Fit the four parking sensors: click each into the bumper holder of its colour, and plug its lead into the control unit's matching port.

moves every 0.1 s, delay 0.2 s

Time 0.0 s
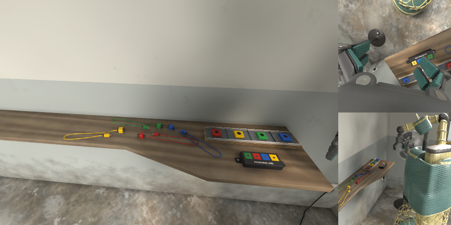C536 R608576298500600500435500576112e624482185 E549536

hold
B500500504
B500500514
B500500528
R499500502 B500500541
B500500553
R499500501 B500500563
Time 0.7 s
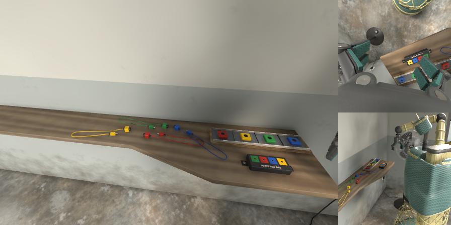C536 R608576298499600500435500576112e623482183 E549536

R499500501 B500500569
R499500501 B500500574
B500500575
B500500575
B500500570
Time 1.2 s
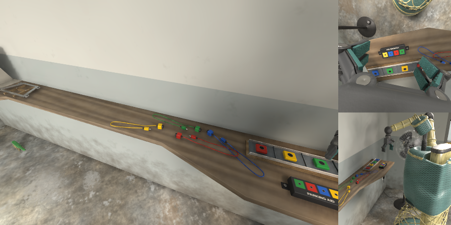C536 R607576299499600500435500576112e623482181 E549536

B500500564
B500500555
B500500544
B500500531
R500499498 B500500516
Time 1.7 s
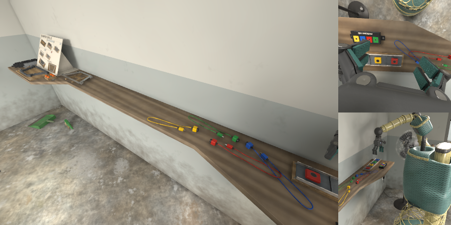C536 R607576299500600499435500576112e624482185 E549536

R501499498
hold
R500500500
hold
hold
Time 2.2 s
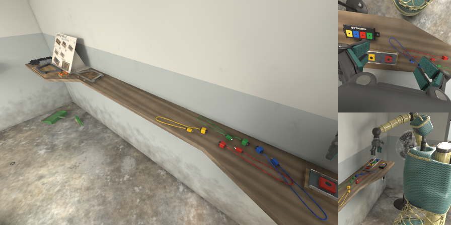C536 R608576298500600500435500576112e624482185 E549536

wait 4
Re501496502
hold
R500501500e502493503
R500501500e502493503
Re503492504
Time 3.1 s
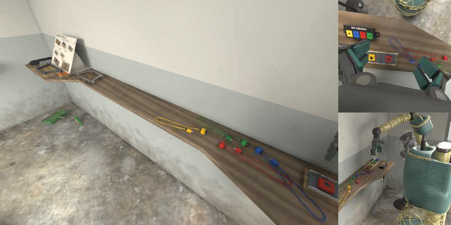C536 R608578298500600500435500576112e624482185 E549536

Re503492504
Re503491504
Re503490505
Re503489505
Re503488506
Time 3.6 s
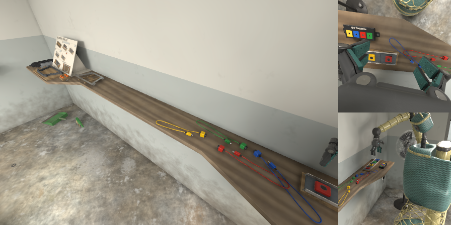C536 R608583298500600499435500576112e626482187 E549536

Re503487506
R500501501e503486507
Re504486508
Re504485508
Re504484508
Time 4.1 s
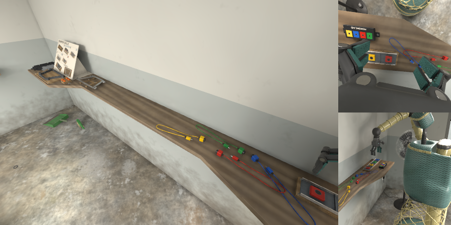C536 R608592298499600499435500576112e627485190 E549536

Re504484508
Re504484509
Re504484509
Re504484509
Re504485509
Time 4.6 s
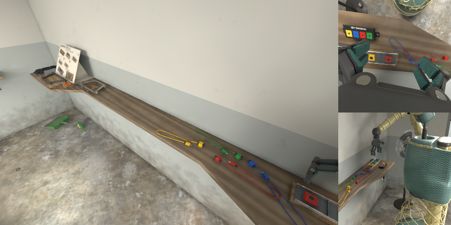C536 R608602298499600500435500576112e629487195 E549536

Re504485510
R500499500e504484510
Re504484511
R500500500e504484512
Re504484512
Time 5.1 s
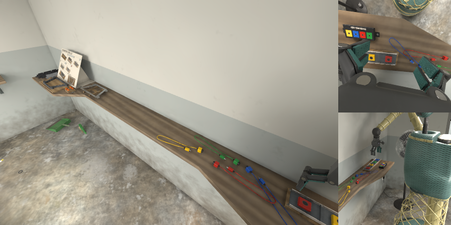C536 R607613298499600500435500576112e632489200 E549536

Re504484512
Re503485513
Re503485512
Re503486512
R500499500e503486512
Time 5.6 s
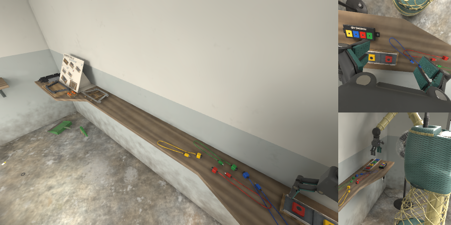C536 R608625298499600499435500576112e634493207 E549536

Re503486513
Re503486514
Re503486514
Re502486514
Re502487514
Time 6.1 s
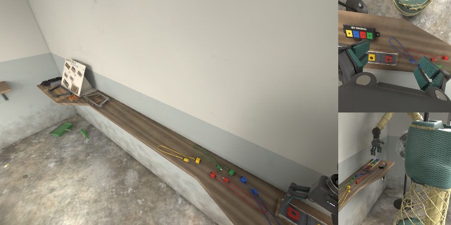C536 R608636298499600499435500576112e636497214 E549536

Re502488514
R500499501e502488514
Re503489514
Re503488514
Re502488515
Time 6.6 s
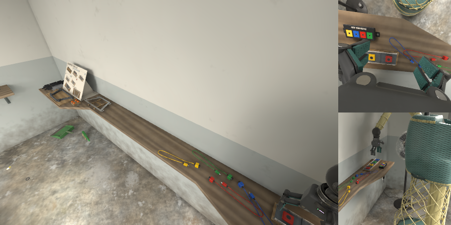C536 R608647298500600499435500576112e637501222 E549536

Re502489514
R500499500e501491511
Re501492509
Re501493508
Re501493508
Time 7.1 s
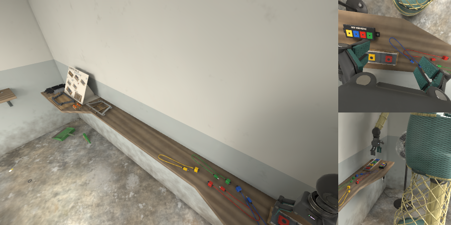C536 R608658298500600499435500576112e638506229 E549536

Re500494507
Re500495506
R500499500e501496504
Re501496504
hold
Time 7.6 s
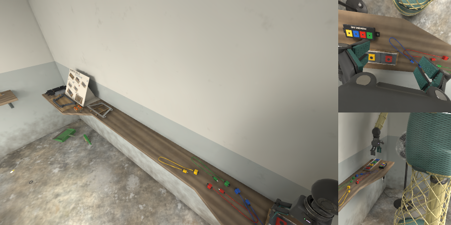C536 R608664298500600500435500576112e639509233 E549536

hold
Re500498502
hold
hold
hold
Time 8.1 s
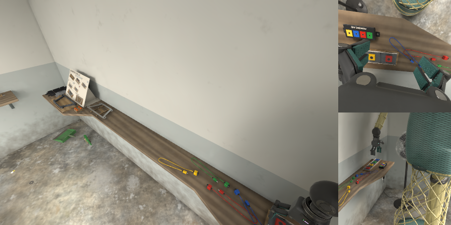C536 R608666298500600500435500576112e639510235 E549536

hold
R491504512500499500460
R482510525500497500460
R475515535501488499460e490516538
R472516540503478499500e490519538
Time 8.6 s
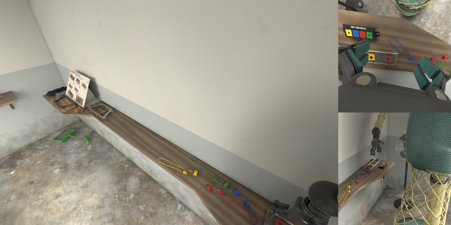C536 R606667300500600500435500576112e638511238 E549536

R471516538505471499500e490520536
R473514535506468499460e492519530
R474514535506467500469
R474514535506467501500
R474515535506467501500e496524522
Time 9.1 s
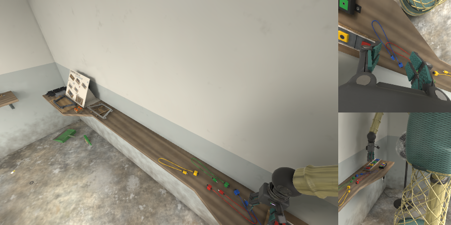C536 R592676319500600505410498544072e633521257 E549536

R473515534506467501500e497527521
R474516533506468501500e498529520
R474517534506468501500e499532519
R473519535507467501500e497534520
R473521534507467500500e496536520
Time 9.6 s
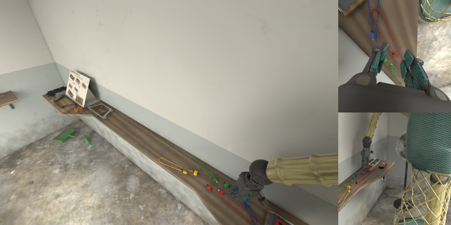C536 R580683336494599512401495491043e631534269 E549536

R473525533507468500500e495540520
R474530531507471501500e495545519
R480532524505481501500e495542516
R490529514503491500500
R496518505
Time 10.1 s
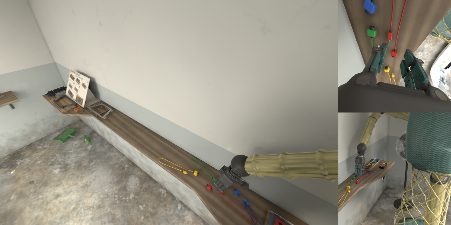C536 R564697356483597517426498433043e629555280 E549536

R499506501501499500500
hold
hold
R500510497500501500494
R499519495
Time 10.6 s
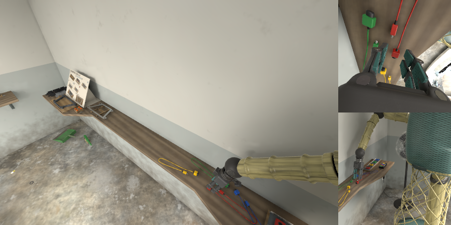C536 R561705359481597517432500427043e627564284 E549536

R498520496
R499514498
R500509499
R500506500e501507500
hold
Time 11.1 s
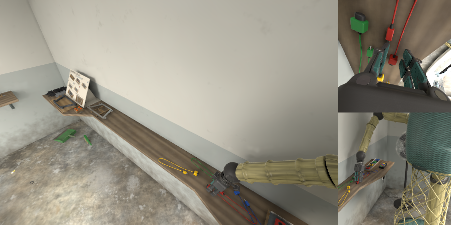C536 R560713358481597518431500427037e625568286 E549536

R500503500
R500503500501501500463
hold
hold
hold
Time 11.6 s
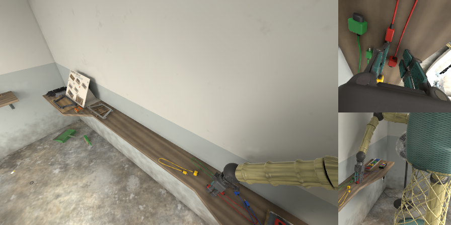C536 R560714358481597518431500427037e626569286 E549536

hold
hold
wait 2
R500486501500500500500
R499468500499503500500e503476494
R499454498496511500500e502464492
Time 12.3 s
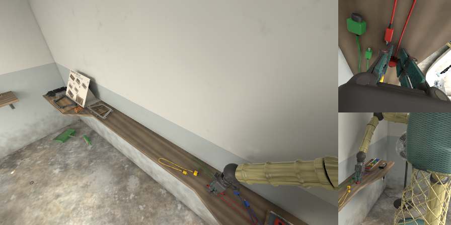C536 R560714358481597518431500428021e626569286 E549536

R501451495494519501500e499460492
R502457495491525501500e497463493
R503467494489529502500e498474494
R504473495488530502500e499479494
R504475495489530503500e500483494
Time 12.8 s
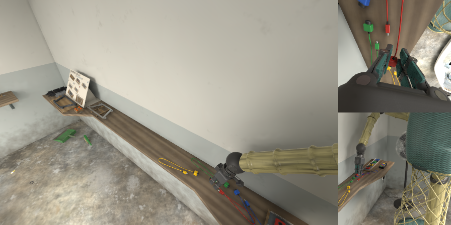C536 R561692356485598515415495448021e626551282 E549536

R504476494489530504500e503486492
R505476493489530505500e506488489
R506478493490530506500e508489487
R507478493490530506500e510490485
R508478492491529507500
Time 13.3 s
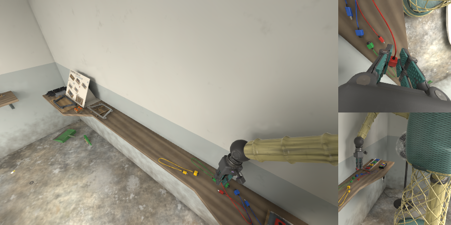C536 R563680353484599504401484497021e626542278 E549536

R508479492492529508500
R509480492493530508500
R510480491493530508500e516491476
R512481491493529509500
R513482490494529509500
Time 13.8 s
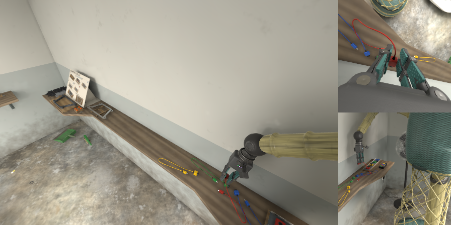C536 R567667349471596500422476558021e632535269 E549536

R515483489495530509500
R515484489495530509500e516490468
R516486489496530510500
R519488487497530511500
R521490487498530511500
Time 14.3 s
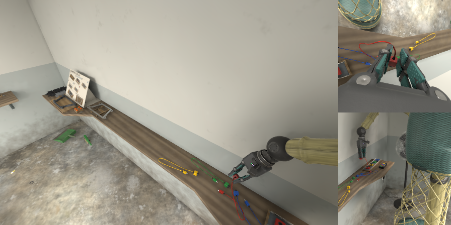C536 R575657343458590510469475592021e640529253 E549536

R521492487498529511500
R521495487499529511500e515499464
R523497487500530511500e515500463
R524500487501529511500e514503465
R524503487502529511500e514506466
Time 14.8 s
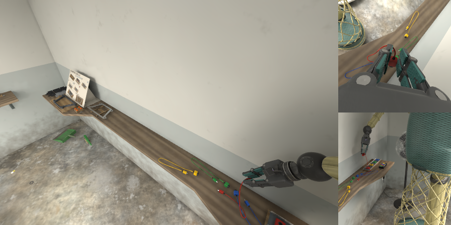C536 R586652336452582532528479594021e648526234 E549536

R524506487503529511500
R524508488505529511500
R524511488506530510500
R523513488507530509500
R523515489508529508500
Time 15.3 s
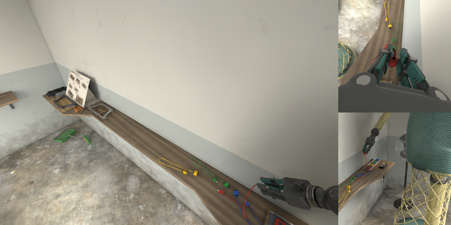C536 R597654330460572557572486568021e656531215 E549536

R522516490510529507500e516541475
R521518490511529506500
R520520491512529504500
R519522492512530502500
R518523492512530501500
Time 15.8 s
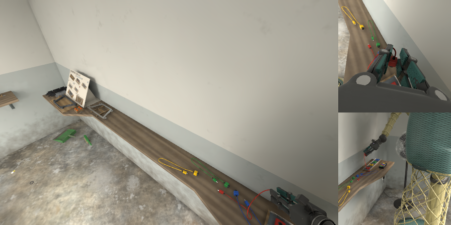C536 R610662324488557581598494518021e664549201 E549536

R517525492513530499500
R516528491513529498500e499568517
R515536491512528496500
R515542491510525495500
R510541493507516496500
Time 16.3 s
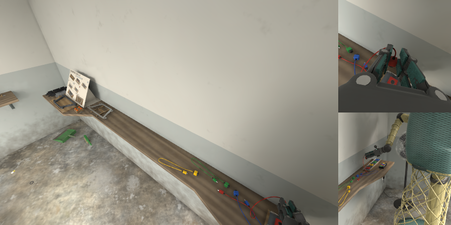C536 R620674319534539586593498464021e667582201 E549536

R505533495503508498500
R501519498
hold
hold
hold
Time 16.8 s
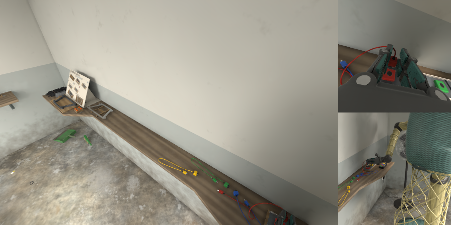C536 R626694314561526575577500436021e664607208 E549536

hold
hold
hold
R499499501
hold
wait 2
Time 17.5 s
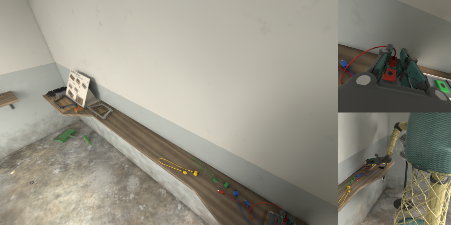C536 R626694314561526575577500437021e664607208 E549536

R499513496501500500500
R498524492
R499520494
R502511499
R502505502
R501504502
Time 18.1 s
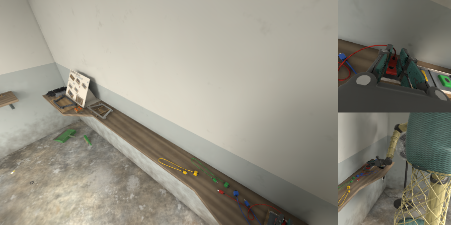C536 R625701312561526575577500437021e663611208 E549536

R501504501
R500504500
R500505499
R499508500
R500510500498500501500
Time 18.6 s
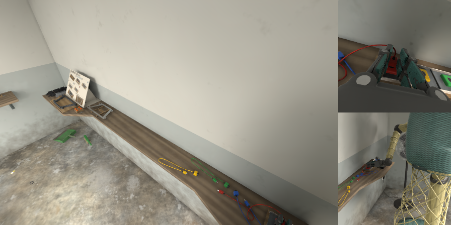C536 R626703313561525575577500437021e662613209 E549536

R500512500
R500510501
R499506501
hold
hold
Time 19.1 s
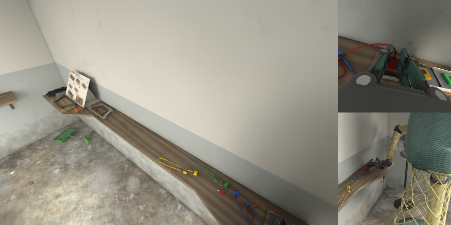C536 R627705313562525575577500436021e662614209 E549536

R499505501
R499503501
R499501501500500501500
R499499501
hold
R499498501
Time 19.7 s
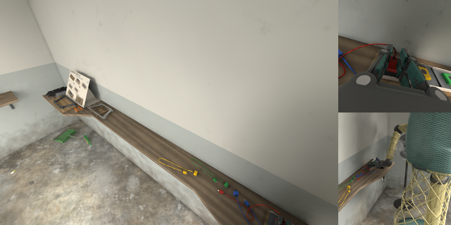C536 R626705313562525574577500436021e662614209 E549536

hold
hold
R499500501
R499501501501499499514
hold
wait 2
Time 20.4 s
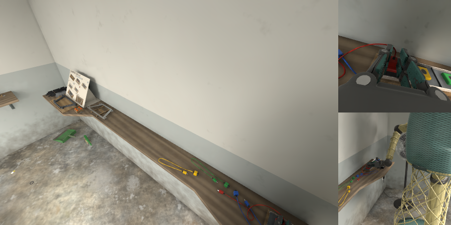C536 R627705313562525575577500436021e662614209 E549536

hold
hold
hold
E498501
E482507
E454518
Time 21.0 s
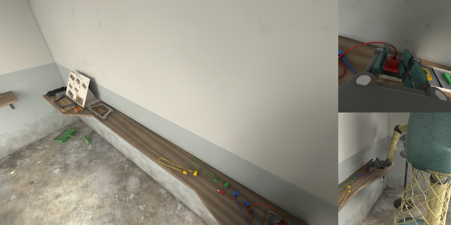C536 R626705313561525575577500437035e662614209 E549536

E419530
E390541
E373548
E373548
E389542
